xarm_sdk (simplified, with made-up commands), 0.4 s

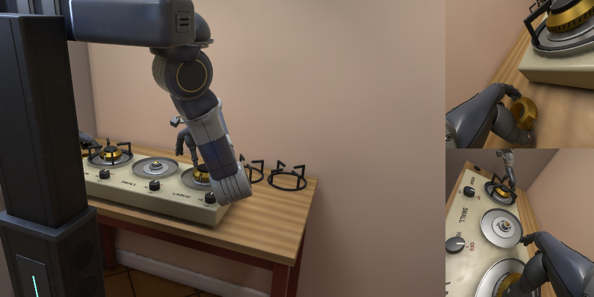R 436 -42 151, 0 -1 -100, 57 82 -1, 96, tips 16 -12 123, 24 106 124, 6 106 125, -10 40 66, -22 39 60. L 519 487 21, 0 0 -100, -77 64 0, 79, tips 15 -1 125, 23 -94 126, 6 -97 125, -10 -40 66, -21 -39 59. Base. Camera -564 -544 637, 87 32 -37, 36 -93 3
right.set_servo_cartesian([435.9, -42.2, 150.7, -179.5, 0.4, 145.3])
right.set_gripper_position(850)
right.move_thumb(15.5, -12.4, 122.6)
right.move_index(23.5, 105.7, 124.3)
right.move_middle(6.1, 106.1, 125.3)
right.move_ring(-10.1, 40.3, 66.0)
right.move_little(-21.6, 38.8, 59.6)
left.set_servo_cartesian([519.3, 486.9, 20.6, -179.9, -0.2, -129.9])
left.set_gripper_position(701)
left.move_thumb(15.2, -1.3, 125.0)
left.move_index(23.4, -94.3, 125.6)
left.move_middle(5.9, -96.6, 125.1)
left.move_ring(-9.7, -40.0, 65.9)
left.move_little(-21.0, -39.2, 59.2)
base.move(0.0, 0.0, 0.0)

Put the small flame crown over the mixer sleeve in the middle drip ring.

right.set_servo_cartesian([511.5, -103.5, 149.3, -179.7, 0.5, 138.4])
right.move_thumb(15.6, -12.6, 122.5)
right.move_index(23.5, 105.7, 124.5)
right.move_middle(6.0, 105.9, 125.1)
right.move_ring(-10.1, 40.4, 66.1)
right.move_little(-21.4, 38.7, 59.6)
left.set_servo_cartesian([519.1, 486.1, 20.3, -180.0, -0.1, -129.9])
left.set_gripper_position(743)
left.move_thumb(15.3, 2.5, 124.6)
left.move_index(23.4, -96.6, 125.2)
left.move_middle(6.0, -95.9, 125.1)
left.move_ring(-9.7, -40.1, 66.7)
left.move_little(-21.5, -39.3, 59.2)
